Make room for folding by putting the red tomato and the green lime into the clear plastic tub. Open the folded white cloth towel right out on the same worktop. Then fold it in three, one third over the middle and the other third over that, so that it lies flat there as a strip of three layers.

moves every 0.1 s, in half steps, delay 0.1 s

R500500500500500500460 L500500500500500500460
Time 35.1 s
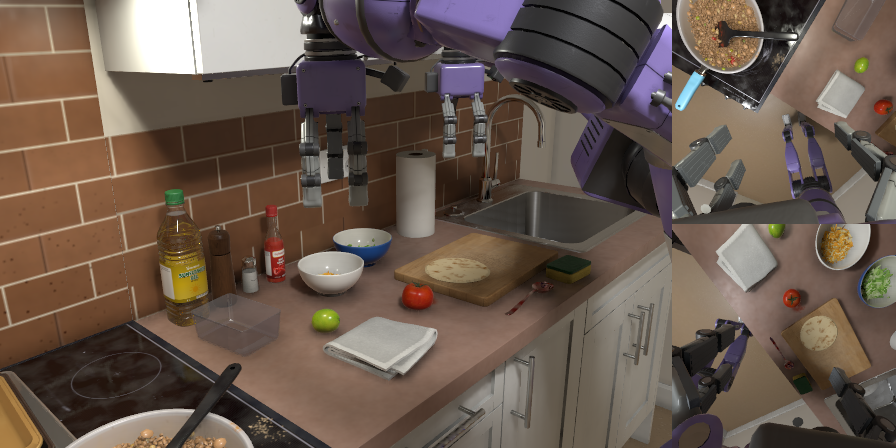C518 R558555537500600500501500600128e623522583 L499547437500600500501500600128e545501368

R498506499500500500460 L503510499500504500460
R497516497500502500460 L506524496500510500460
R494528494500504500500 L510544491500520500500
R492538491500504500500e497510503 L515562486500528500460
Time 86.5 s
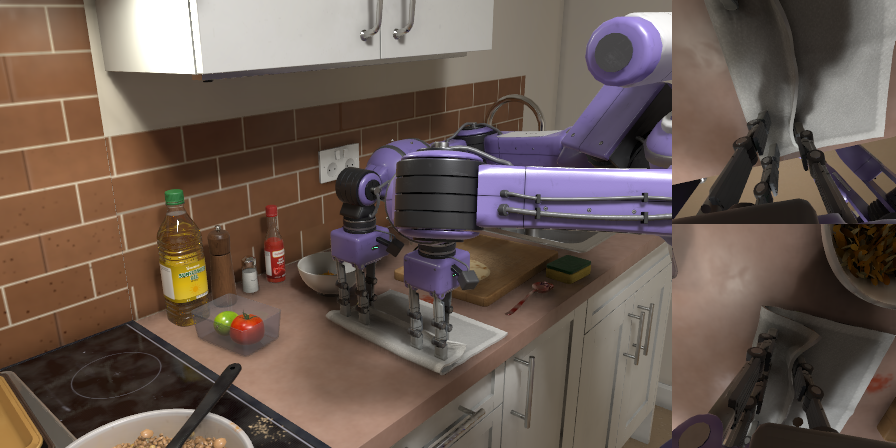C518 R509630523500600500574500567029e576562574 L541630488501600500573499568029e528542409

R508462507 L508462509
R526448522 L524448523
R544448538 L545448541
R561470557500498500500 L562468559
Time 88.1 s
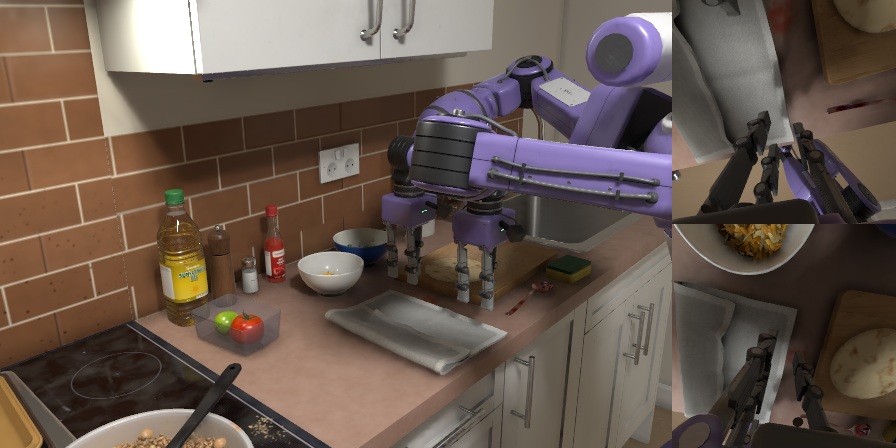C518 R536620547500600500573500568029e606528583 L567620513501600500573499568029e536537438

R497550501 L496550501
R497552501502502501500 L497552501
R500544500 L498544499499500502500
R500528500500500500500 L500528500
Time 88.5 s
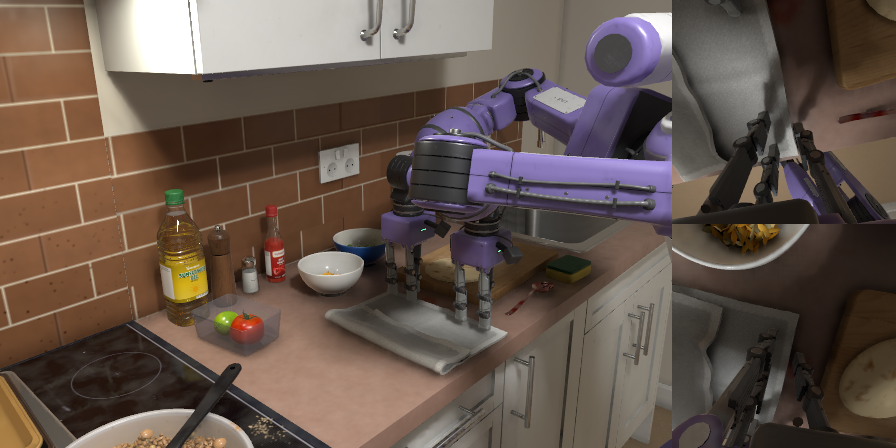C518 R536630547500600500574500568029e604535584 L566630513501600500573499568029e536544438

R500514500 L501514498
hold
hold
L500504500
R500504500500500500471 L500504500501500498490
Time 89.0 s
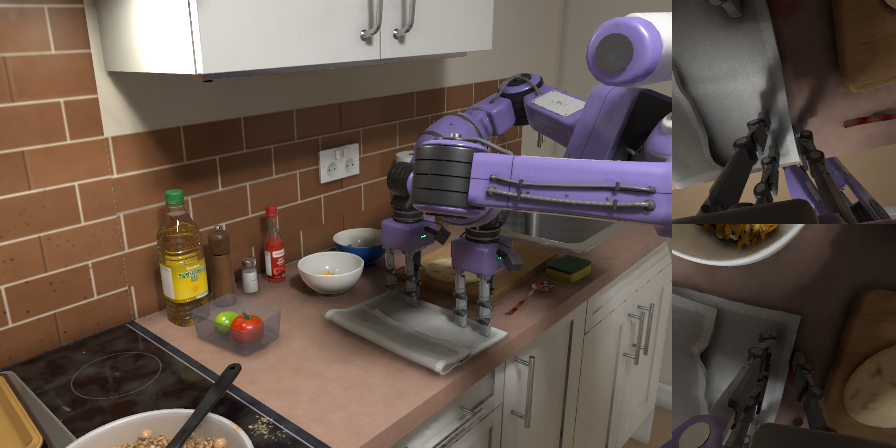C518 R536633547500600500574500568029e603537584 L566633513500600500573500568029e536545439

R497504497 L495504496501500498490
R492504493 L492504493500500500490
R490504492 L489504490
R490504492 L489504490
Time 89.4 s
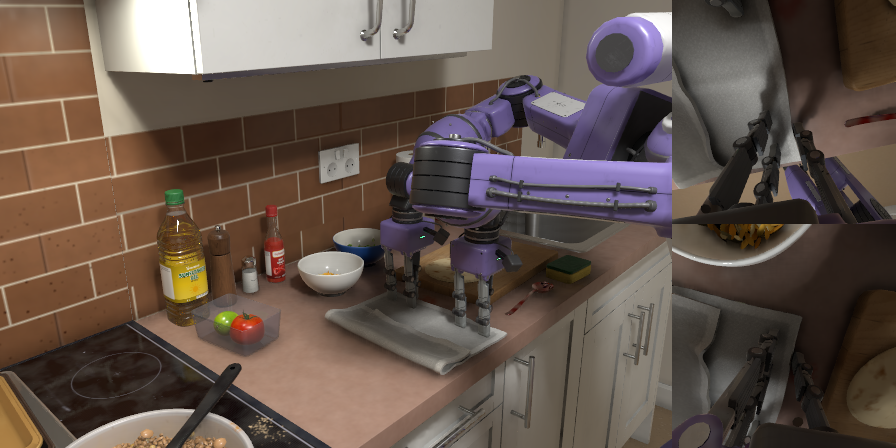C518 R535633546500600500574500568024e603538584 L565633513500600500573500568025e536545438

R492504493 L492504493501500498490
R495502496 L496504494500500500491
L498504495500500500491
L499502497498500499491
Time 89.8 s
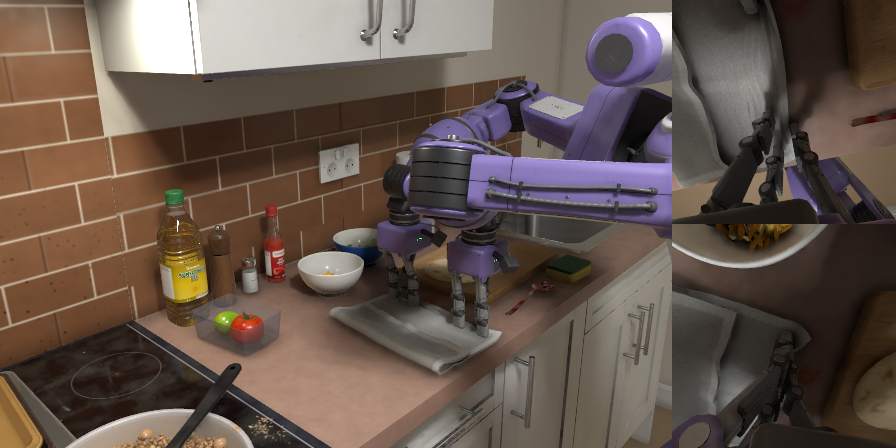C518 R533634545500600500574500567000e601541584 L564634511500600500573500568015e535545436

R498500499 L501502498498500499495
L501502498500500500495
hold
hold
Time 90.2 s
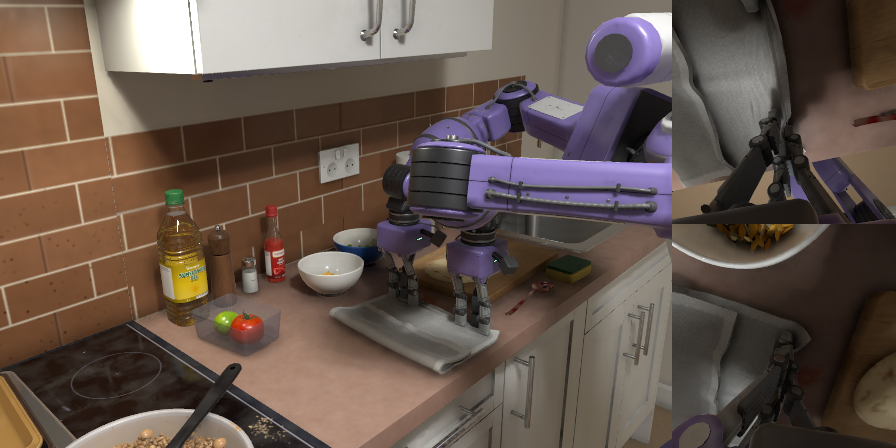C518 R533634545500600500574500567000e601541584 L563634511500600500573500568001e535545436

hold
R492482499 L495482496
R481462493 L487462487499502497500
R463452479 L468452470
R446454460e453532490 L449456451
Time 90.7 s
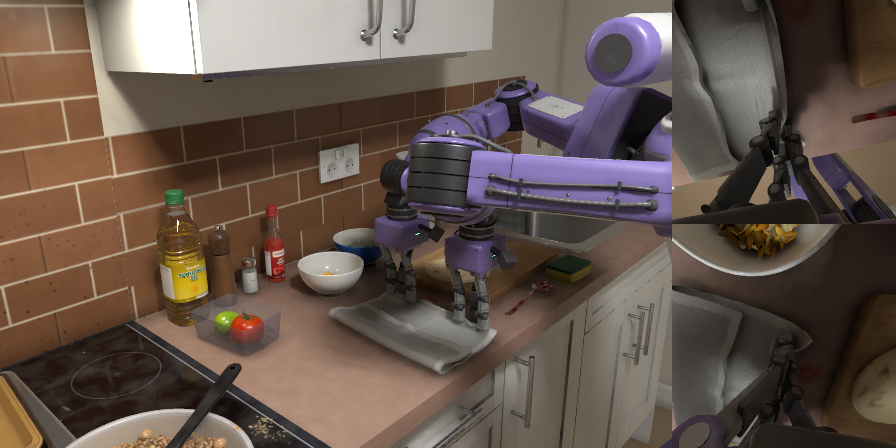C518 R532631544500600500574500567000e600540584 L562631511500600500573500568000e534543434

R430466451 L435468437
R423482446 L427484430
R426502445 L427504430
R431514449 L434518435e489502433
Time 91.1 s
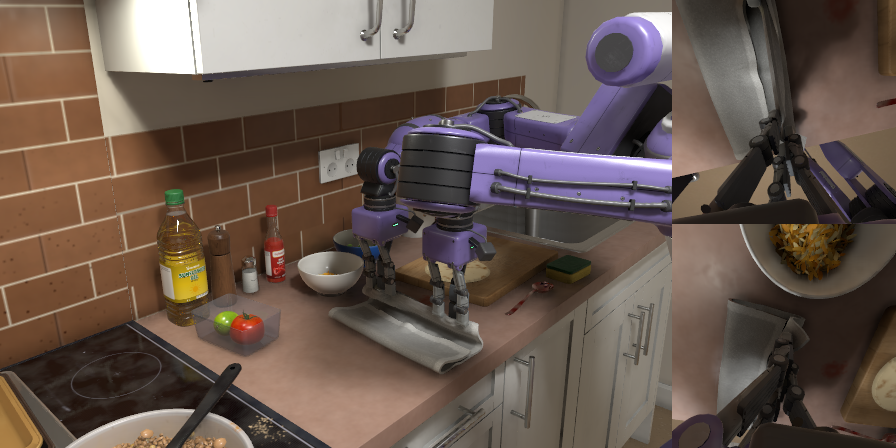C518 R518623533501600499574500567000e587551580 L548622498500600501574499567001e529538418

R447522463 L452526448
R465524478 L470528464
R482516492 L488520481
hold
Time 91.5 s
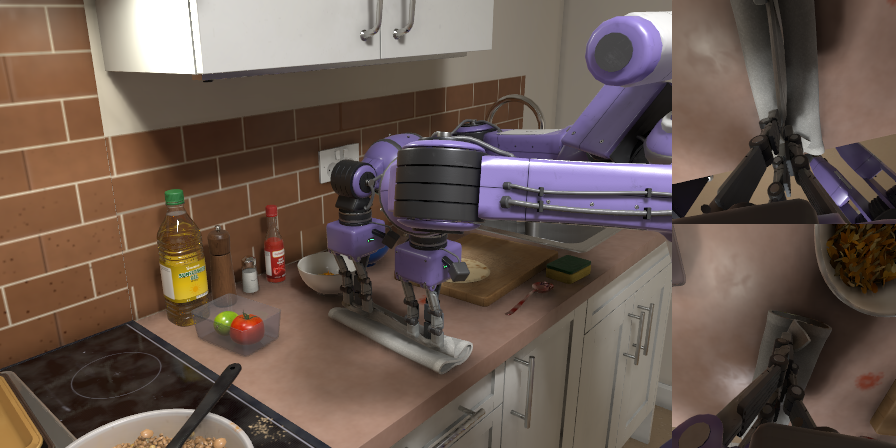C518 R507627524501600499574500567000e575561574 L536627488500600501574499567001e528540407

hold
hold
R500500500500500500500 L500500500500500500500
hold
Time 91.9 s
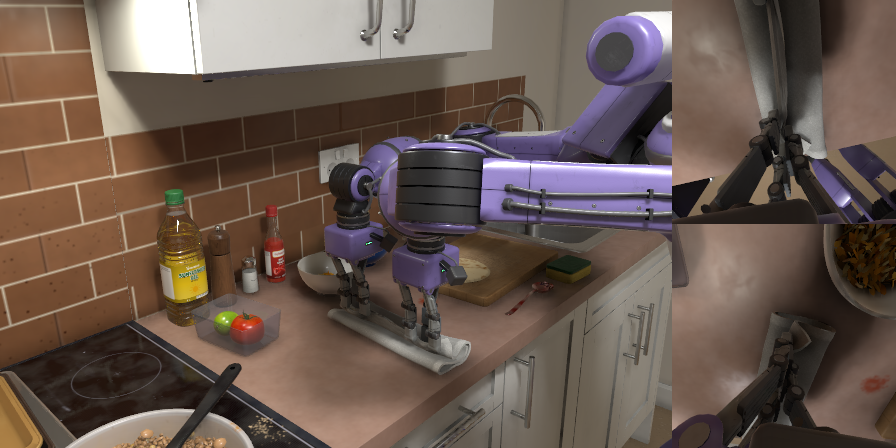C518 R507628523501600499574500567000e574562573 L536627487500600501574499567001e528540406

hold
hold
R500500500500500500500 L500500500500500500500
hold
hold
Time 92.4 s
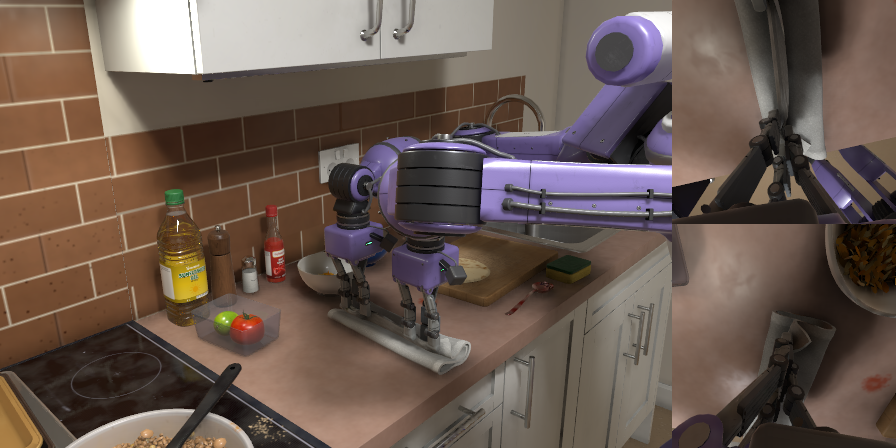C518 R507628523501600499574500567000e574562573 L535627487500600502574499567000e528540406

hold
hold
R500500500500500500500 L500500500500500500500
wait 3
R499500502500500500526 L500500500500500500526
hold
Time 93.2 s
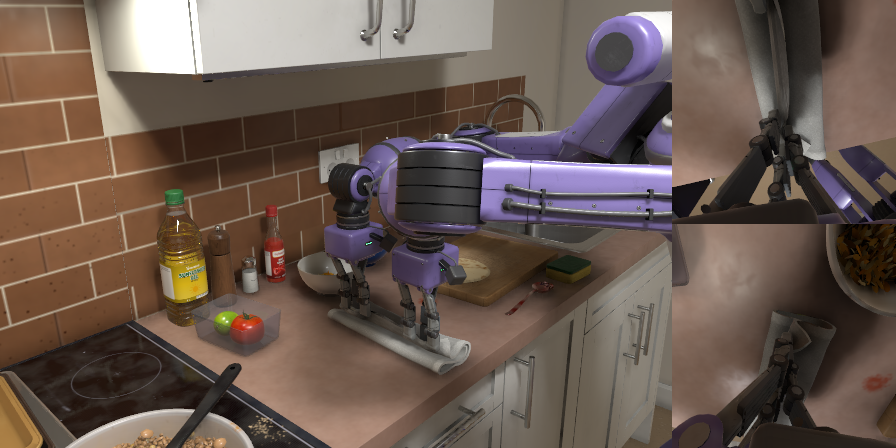C518 R507628523501600498574500567000e574562573 L535627488500600502574499567000e528540406

hold
R500500500
hold
hold
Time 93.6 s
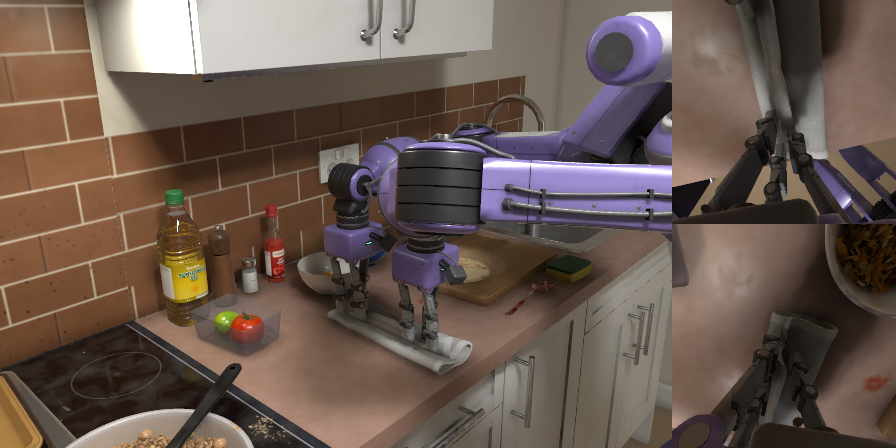C518 R507628523501600498574500567026e574562573 L535627488500600502574499567016e528540406

hold
hold
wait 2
R497492501502498501500 L501494498498500499500
R494474504504498501500 L503478492496500499500
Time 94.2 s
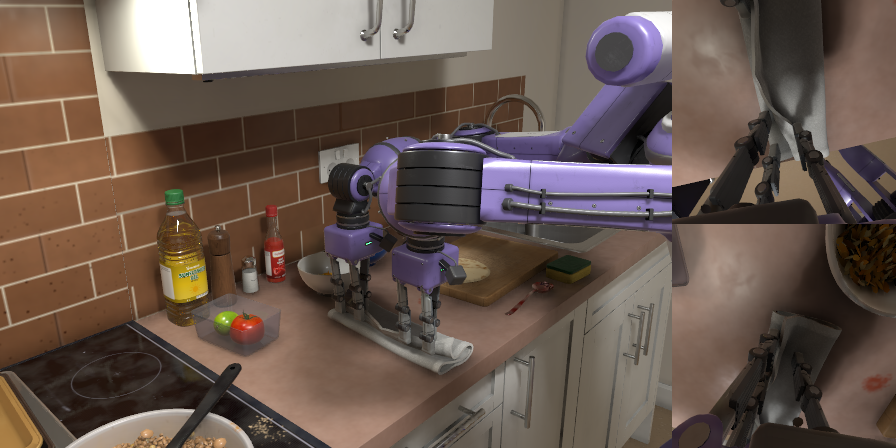C518 R507628523501600498574500567026e574562573 L535627488500600502574499567027e528540406

R496450505 L499458485
R507428498 L490434473
R527422495 L485422459
R559432501 L480432440
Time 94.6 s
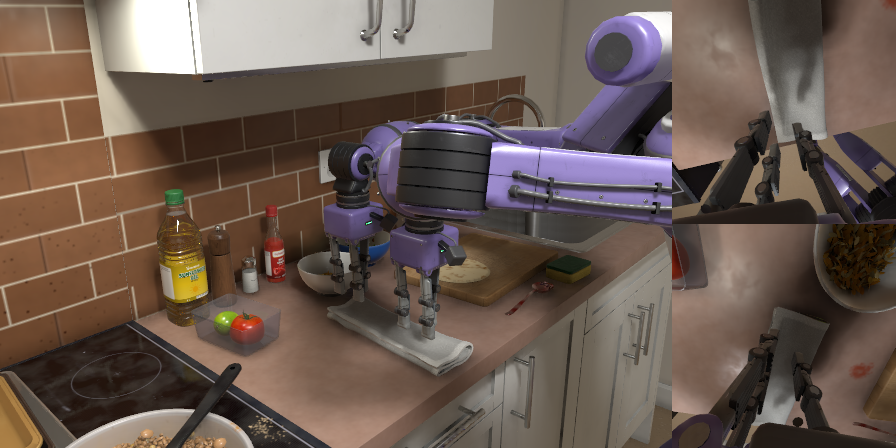C518 R507615523500600500574500568026e574558574 L534615483500600500574500567027e528534402

R583444505500500500500 L480446428
R588452507 L482454424e515468420
R580458506 L482460430
R562468504 L485470446
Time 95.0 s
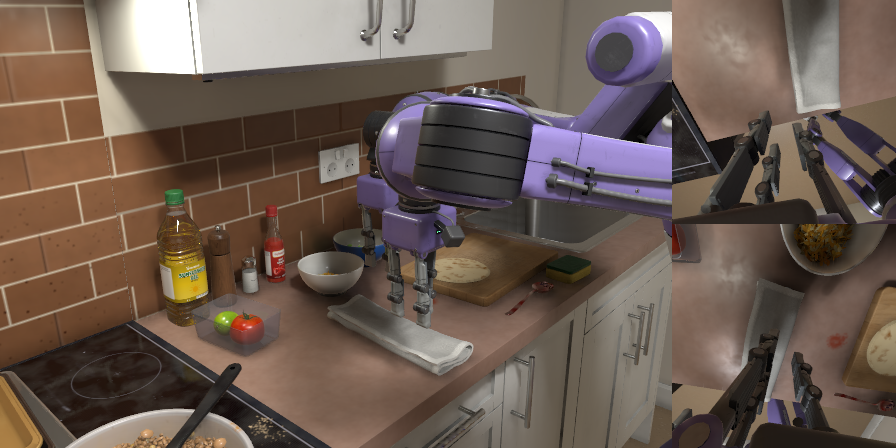C518 R525603524499600500574500568026e586545580 L530603467500600501574500567027e530526386

R539480503 L490480467
R516492503 L494492487
L497498497498500499500
hold
